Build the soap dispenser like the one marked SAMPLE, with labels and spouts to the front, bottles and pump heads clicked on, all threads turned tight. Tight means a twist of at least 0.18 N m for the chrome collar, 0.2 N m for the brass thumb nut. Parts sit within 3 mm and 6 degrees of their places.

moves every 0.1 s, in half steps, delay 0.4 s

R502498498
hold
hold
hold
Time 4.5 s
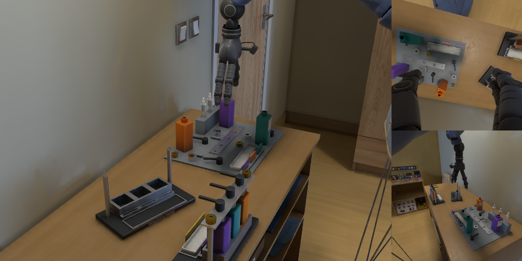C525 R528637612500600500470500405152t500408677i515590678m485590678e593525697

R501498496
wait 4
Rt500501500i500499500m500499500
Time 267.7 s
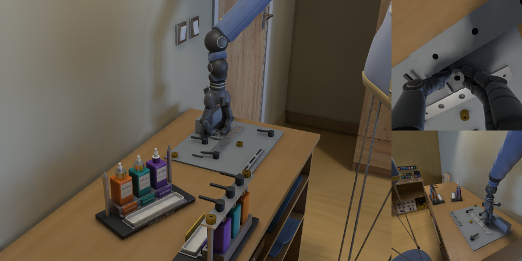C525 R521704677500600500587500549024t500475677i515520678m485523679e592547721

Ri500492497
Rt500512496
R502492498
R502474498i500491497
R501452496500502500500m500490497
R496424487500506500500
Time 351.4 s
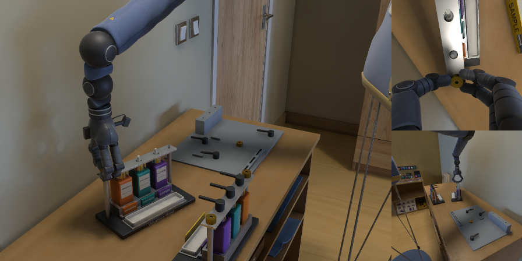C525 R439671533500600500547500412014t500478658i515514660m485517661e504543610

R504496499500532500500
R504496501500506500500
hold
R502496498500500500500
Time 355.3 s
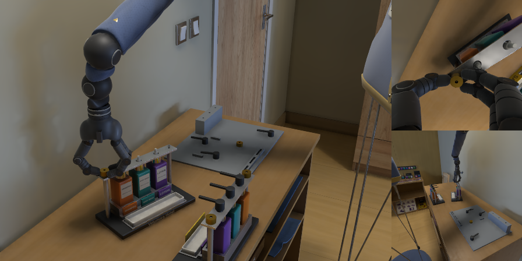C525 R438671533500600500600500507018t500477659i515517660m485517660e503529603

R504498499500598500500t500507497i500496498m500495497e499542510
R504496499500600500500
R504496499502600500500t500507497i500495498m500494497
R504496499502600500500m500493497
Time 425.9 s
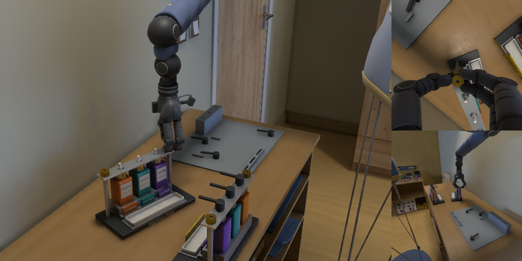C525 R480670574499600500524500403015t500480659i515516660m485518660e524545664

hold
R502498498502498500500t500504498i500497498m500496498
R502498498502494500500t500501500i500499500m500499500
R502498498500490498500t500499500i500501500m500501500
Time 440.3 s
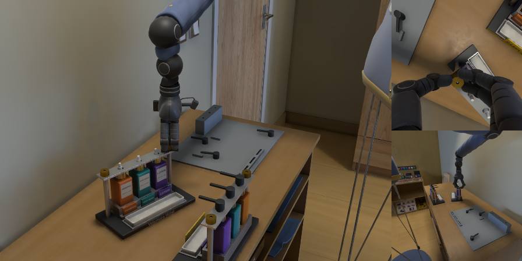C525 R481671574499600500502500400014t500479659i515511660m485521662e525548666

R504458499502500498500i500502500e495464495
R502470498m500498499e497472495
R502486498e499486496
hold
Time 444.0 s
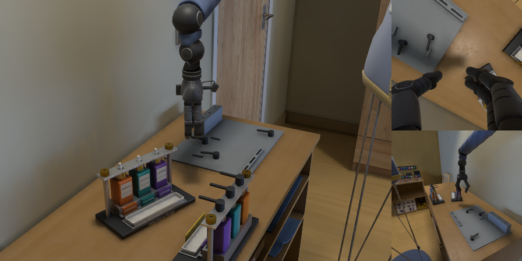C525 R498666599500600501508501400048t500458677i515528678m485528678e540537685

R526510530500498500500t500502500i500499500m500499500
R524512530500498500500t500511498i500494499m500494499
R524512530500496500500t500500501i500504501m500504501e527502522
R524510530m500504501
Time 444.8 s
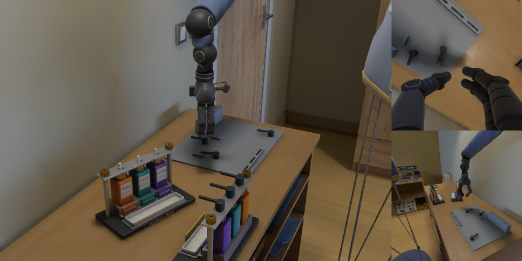C525 R508673613500600501513501401024t500475675i515522677m485522677e552540697

R520520525500496500500
R520524525
R521526523500498500500
R517528519500498500500
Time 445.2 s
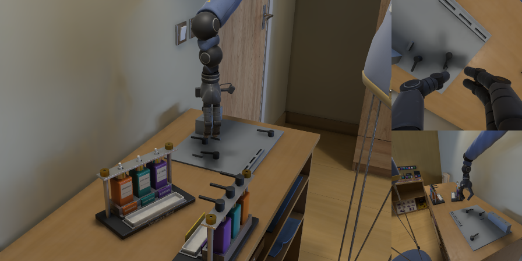C525 R513677620500600501514501401030t500473676i515525678m485525678e559541702

R516530517500498500500e511510506
R512534514500496500500
R510534512
R507532505500498502500
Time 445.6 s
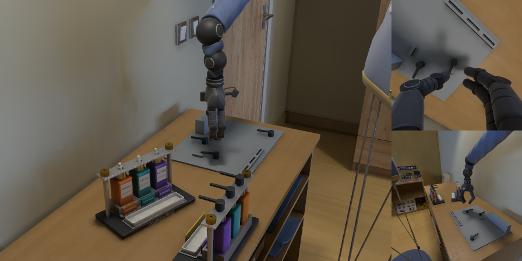C525 R517683626500600501516501401030t500473676i515525678m485525678e564544706

R506528503
R504524501
R502518498
R502512498500498500500
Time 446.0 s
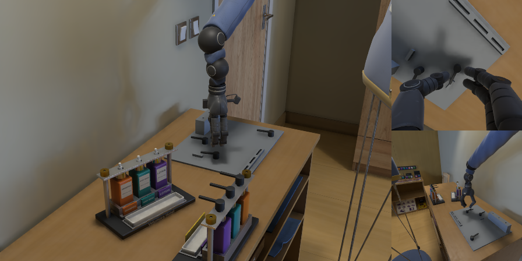C525 R519691629501600501518501402030t500473676i515525678m485525678e565547707

R502506498
R502502498
hold
hold
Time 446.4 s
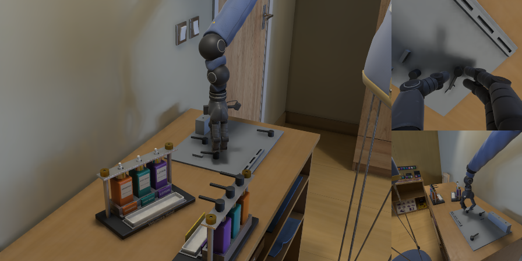C525 R520697630500600501519501402030t500473676i515525678m485525678e565550706

hold
R502512498
R502526498
R502528498500502500500e493514493
R502522498e496508497
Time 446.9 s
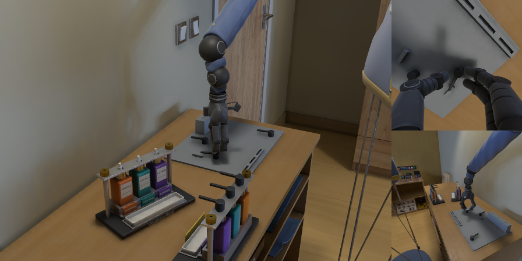C525 R520698630500600501520501402030t500473676i515525678m485525678e565550706

R502510498e498506498
Re502500502
hold
hold
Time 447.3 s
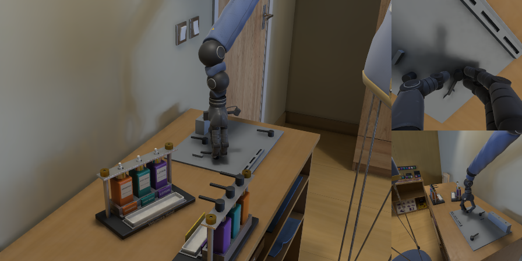C525 R520702630500600501519501402030t500473676i515525678m485525678e564552705

Rt500503500i500497500m500496500
Rt500504500i500496500m500495500
Ri500496500m500495500
Rt500504500i500496500m500495500
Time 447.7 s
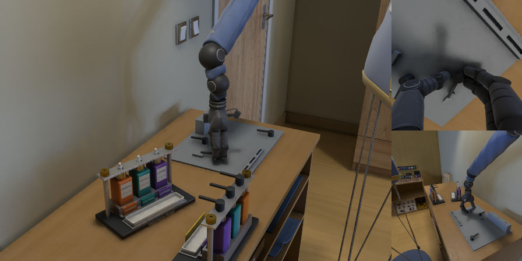C525 R520704630500600501519501402030t500473676i515525678m485525678e563553704

Rt500504500i500496500m500495500
Ri500496500m500495500
Rt500504500i500496500m500495500
Rt500499500i500496500m500500499
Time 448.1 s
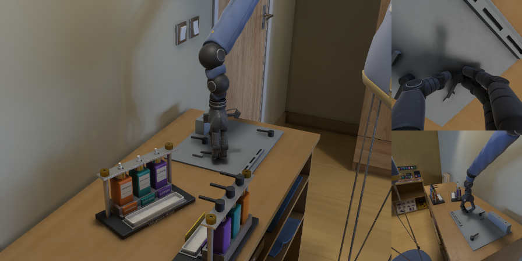C525 R520704630500600501519501402022t500477676i515522678m485521678e563553704

Rt500498500i500496500m500501499
Ri500496500
Ri500496500
Ri500495500
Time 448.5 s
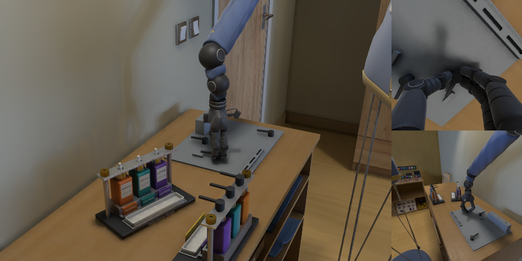C525 R520704630500600501519501402015t500479676i515517678m485518679e563553704

Ri500495500
Rt500507498i500496498m500496499
Rt500512496i500494497m500492498
Ri500494496
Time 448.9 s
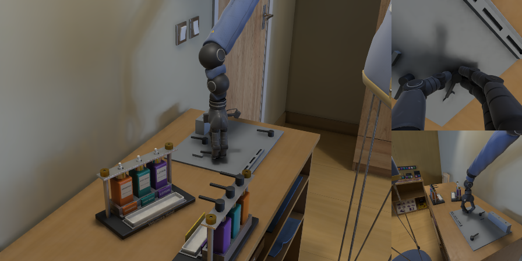C525 R520704630500600501519501402016t500477676i515513678m485518678e563553704

Rt500511496i500491496m500492497
Rt500513495i500490495m500490496
Rt500515494i500488495m500488495
hold
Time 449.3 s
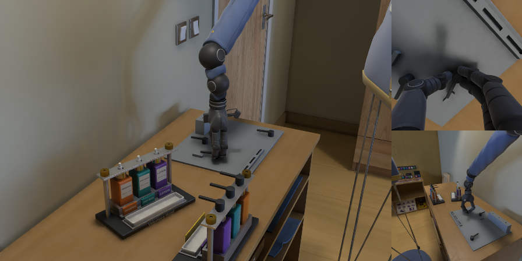C525 R520704630500600501519501402012t500480676i515511678m485517677e563553704

Ri500489496
R502494498500498500500
R503474496500490500500
R501450496502478500500
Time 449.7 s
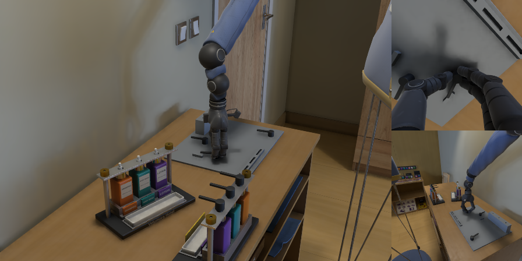C525 R520704630500600501519501402010t500481676i515510677m485516677e563553704

R495422491502456500500
R491402480500436500500t500516494i500488495m500487495e501452504
R482396469500426498500t500518492i500487494m500485494e486444496
R472402457500424498500t500520491i500485493m500484493e471452479
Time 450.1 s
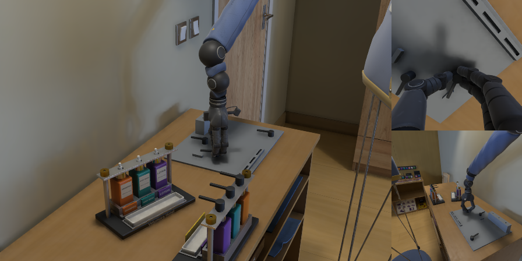C525 R520700630500600501525501403010t500480676i515510677m485516677e564552705

R462414442502424498500t500521491i500484493m500483493e454460469
R456424431502424498500m500482493e440462455
R449440420500422498500e428464441
R446452415500424498500e425470432
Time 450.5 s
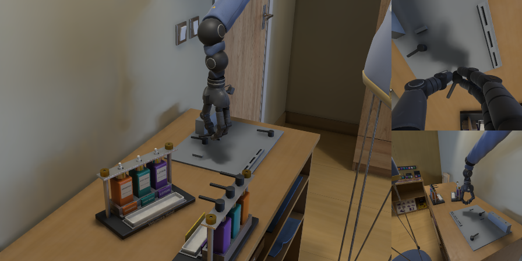C525 R517680625499600501567501426010t500481675i515510677m485516677e564542706

R443464411500426498500e422474424
R443472411500426498500e425480420
R443476411500426500500e431480421
R443484409498424500500e434484415
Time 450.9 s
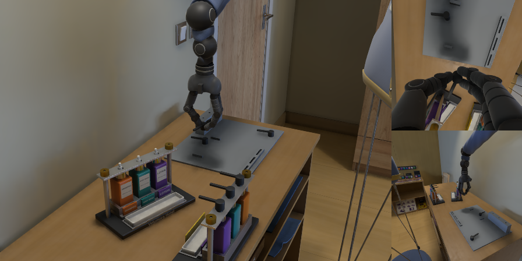C525 R506665609500600501597500476009t500481675i515510677m485516677e551533696

R443484411498424500500e438484412
R441482408500426500500
R443484409500426500500
R446488415498430500500
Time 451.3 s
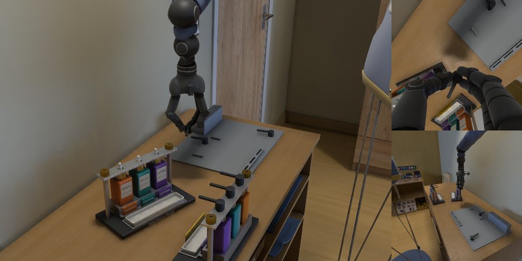C525 R493660590501600502595499533009t500481675i515510677m485516677e534527678

R461500438498446500500
R477510464500464500500
R492510485500484502500
R501502496498496502500t500518492i500486494m500484493e499502496
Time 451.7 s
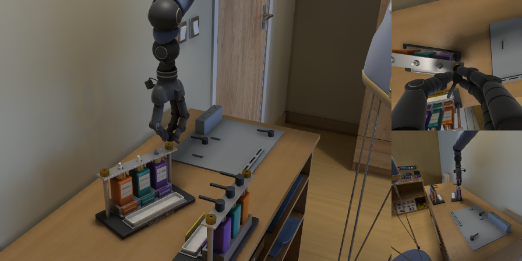C525 R479657570501600502562497579009t500481675i515510677m485516677e520522657

R504498499t500514495i500490496m500487495
hold
hold
hold
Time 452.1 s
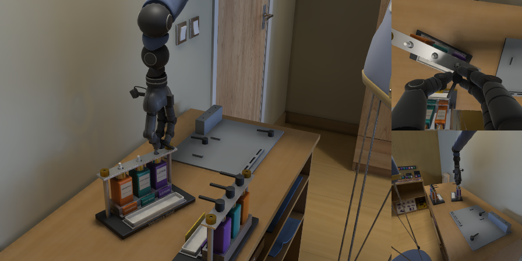C525 R474659563501600502542497591009t500481675i515510677m485516677e515522647

R502498498
hold
hold
hold
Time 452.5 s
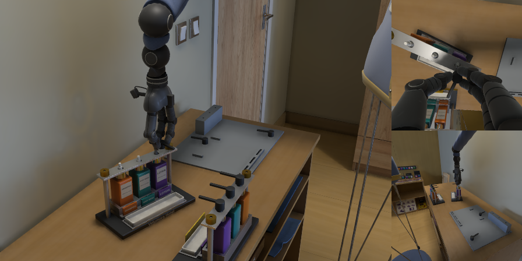C525 R475659563501600501542498591010t500481676i515510677m485516677e515522647

hold
R498498500
R493498503
R491496503502502500500
R493496503
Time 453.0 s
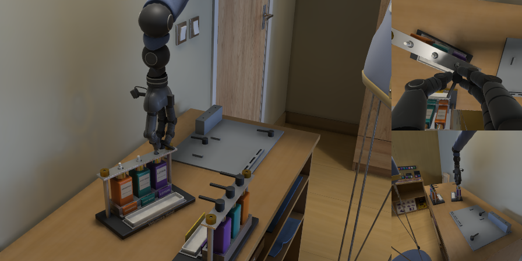C525 R475659563501600501542498591010t500481676i515510677m485516677e515522647

R493496503
R491498505500502502500
R491498503
R496500501500502500500
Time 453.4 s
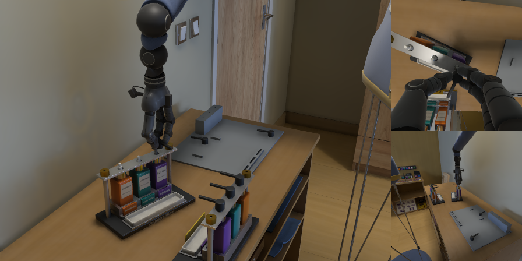C525 R473659564501600502543498590010t500481676i515510677m485516677e515522646

R500504500
R502506498
R505506497
R505506497
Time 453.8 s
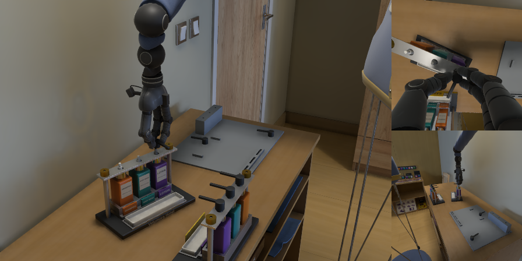C525 R471659565501600502544498590010t500481676i515510677m485516677e515522647

R502508498
R502508498
R502508498t500517492i500489495m500485494
R502510498t500519491i500487494m500484493
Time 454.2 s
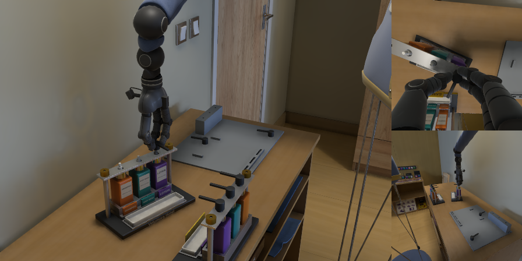C525 R471661565501600502544498590010t500481676i515510677m485516677e515523647

R504512499t500521490i500485493m500482492
R502494498
hold
R504496499i500486494
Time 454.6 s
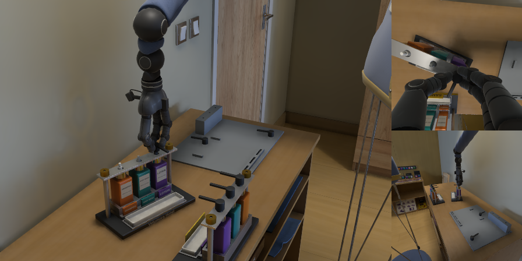C525 R470663565501600502544498590009t500481676i515510677m485516677e515524646

hold
hold
hold
R504500499t500527486i500480491m500477489
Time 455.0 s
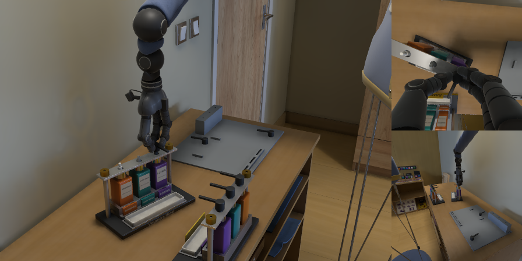C525 R470663565501600502544498590009t500481675i515510677m485516677e515524646

R504504499t500529485i500479490m500475488
R504508499
R504512499
R504516499
R504518499
R504516499
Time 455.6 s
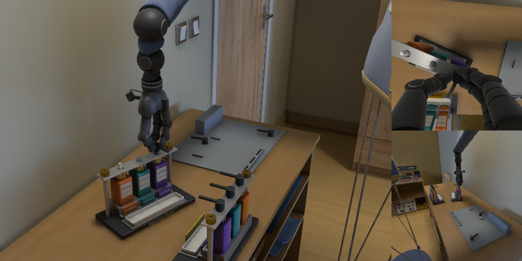C525 R470663565501600502544498590008t500482675i515509677m485516677e515524646

R504518499i500478489m500477490
R504522499
hold
hold
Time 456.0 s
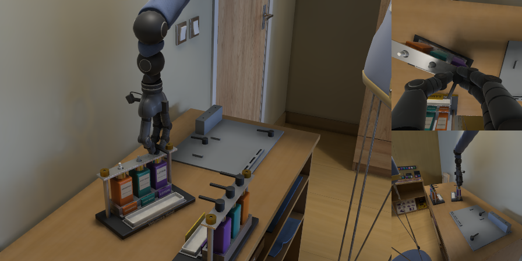C525 R470665565501600502544498590008t500482675i515509677m485516677e515526646

R504508499t500516493i500487494m500487495
R504498499t500502500i500499500m500498500
R504496499t500499500i500501500m500501500
R504492499t500498500i500502500m500502500
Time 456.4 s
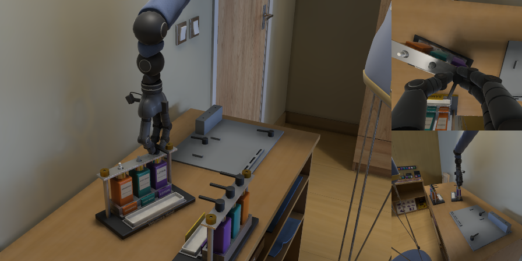C525 R470665565501600502544498590008t500482675i515509677m485516676e514526646

R504476499t500497500i500503500m500503500
R506456503t500494500i500510500m500506500
R516446527502502502500t500493500i500515500m500506500
R528452553500504500500t500496501i500511501m500505501e530470555
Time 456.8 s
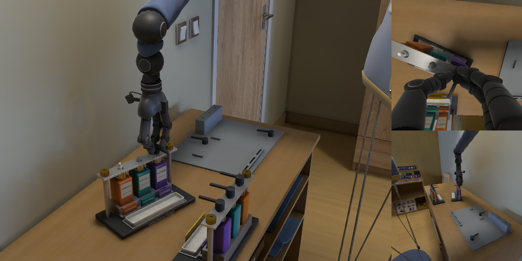C525 R470664565501600502544498590012t500480675i515511677m485518677e515526646

R535470576500506500500t500499501
R539490589500506500500
R540498595500506500500
R541498593500506500500
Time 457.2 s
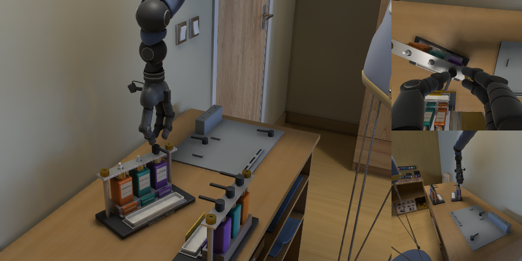C525 R472656569500600502545498589027t500473676i515522677m485523677e517521650

R543498591500506498500e559498580
R543498591500506498500
R541498591500506500500
R543500591500506500500
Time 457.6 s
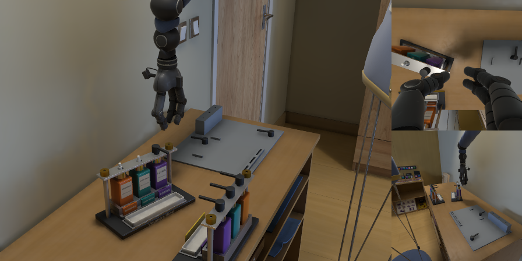C525 R481654589500600502549499587029t500473676i515525678m485525678e528518668

R541504591500506500500e569508567
R541510591502506500500e574526570
R539516589502504500500e580546571
R539524589500506500500e580542562
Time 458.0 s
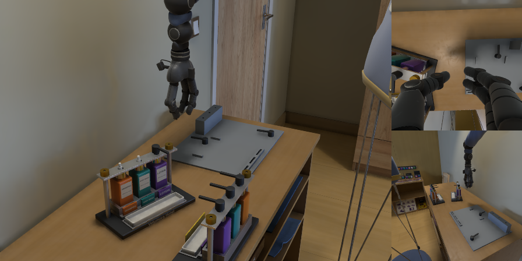C525 R490654610500600501553499585029t500473676i515525678m485525678e542519686

R538532585500506500500e571532551
R537542580500506500500e563524542
R532556571500506500500
R531568565500506500500
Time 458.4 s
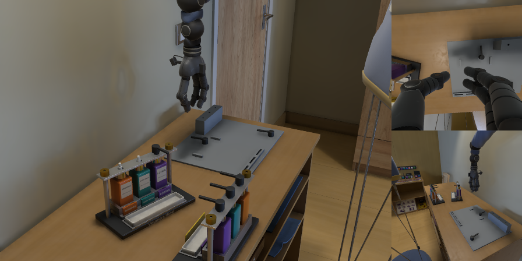C525 R498657631500600501557499582029t500473676i515525678m485525678e559524702

R525576552
R520584541502506502500
R514590526502506502500e494534497
R510588516500506502500
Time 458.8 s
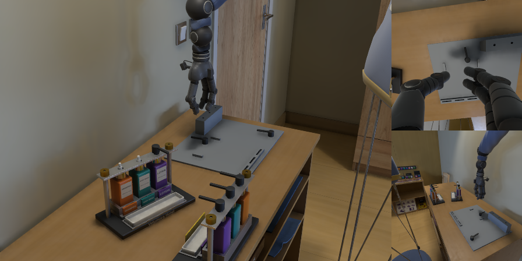C525 R506669648500600500560500580029t500473676i515525678m485525678e574530712

R505566505e489536492
R504544501e500538498
R502520498e500526498
Re502510500
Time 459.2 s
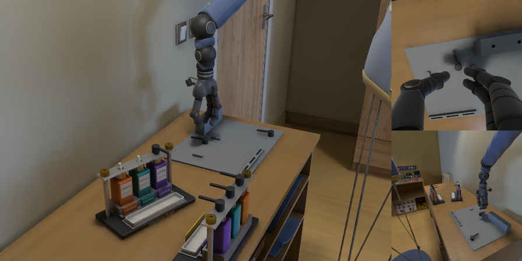C525 R509689657500600501563500577029t500473676i515525678m485525678e576537714

R500496498
hold
hold
hold
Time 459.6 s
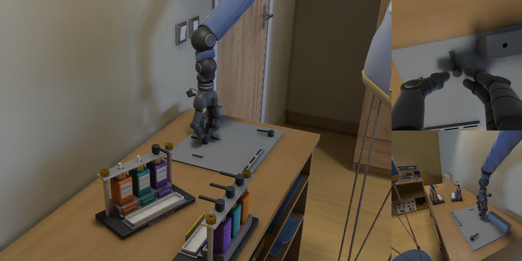C525 R509698658500600500564500576029t500473676i515525678m485525678e575544713

R502512498500502500500e500522498
R501526496e502536498
R501528496500502500500
R498520498
R500510498
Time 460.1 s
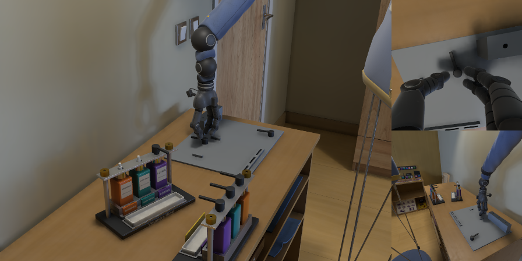C525 R509698658499600500564500577029t500473676i515525678m485525678e575544713

hold
hold
hold
Rt500504500i500496500m500496500
